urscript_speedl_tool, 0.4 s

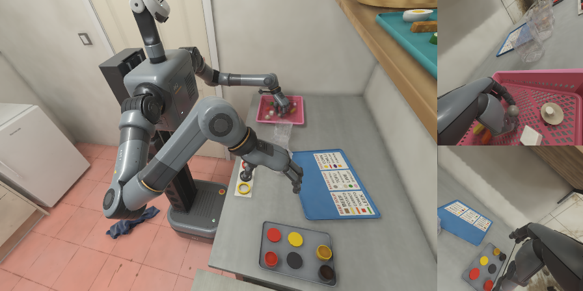R 78 415 305, 1 100 0, 98 -1 -17, 96, tips 17 -13 122, 29 106 123, 6 107 125, -18 107 121. L 292 758 1022, 1 100 -1, -61 1 79, 10, tips 17 -28 123, 25 -65 125, 6 -44 71, -13 -40 63. Base. Camera 780, -9 69 72, 99 13 0

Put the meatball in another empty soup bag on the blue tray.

speedl(in_tool([0.000, 0.000, 0.000, 0.00, 0.00, 0.00]), a=5) # right
rq_move(0) # right
set_thumb([0.000, 0.000, 0.000]) # right
set_index([0.000, 0.000, 0.000]) # right
set_middle([0.000, 0.000, 0.000]) # right
set_ring([0.000, 0.000, 0.000]) # right
speedl(in_tool([0.000, 0.000, -0.035, 0.00, 0.00, 0.00]), a=5) # left
rq_move(255) # left
set_thumb([0.000, -0.004, -0.003]) # left
set_index([0.000, 0.004, -0.002]) # left
set_middle([0.000, 0.000, -0.009]) # left
set_ring([0.000, -0.003, -0.006]) # left
set_base([0.000, 0.000, 0.000])
